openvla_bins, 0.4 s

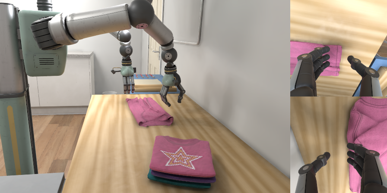R 143 23 1141, 12 95 30, -97 18 -17, 45, tips 0 -32 145, 23 30 147, 0 30 147, -23 30 147. L -104 -44 1364, 3 96 28, -22 -26 94, 47, tips 0 33 145, 23 -31 147, 0 -31 147, -23 -31 147. Base. Camera 398, 3 -96 -27

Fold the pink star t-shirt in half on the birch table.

128 128 128 128 128 128 90 128 128 128 128 128 128 128 128 128 128 128 128 128 128 128 128 128 128 96 128 128 128 128 128 128 128 128 128 128 128 128 128 128 128
